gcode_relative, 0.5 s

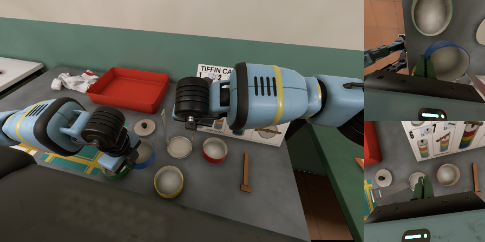R 472 51 191, 47 0 -88, 0 -100 0, 3. L 303 229 112, 1 1 -100, 98 -17 0, 3. Base. Head 14 50. Camera 160 18 564, 62 16 -77, 24 -97 0

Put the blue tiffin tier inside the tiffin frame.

T1 G91 G1 X-0.5 Y-1.7 Z1.4 A-0.3 B0.2 C-0.1 S34.9
T2 G91 G1 X0.0 Y0.0 Z0.0 A0.0 B0.0 C0.0 S0.4
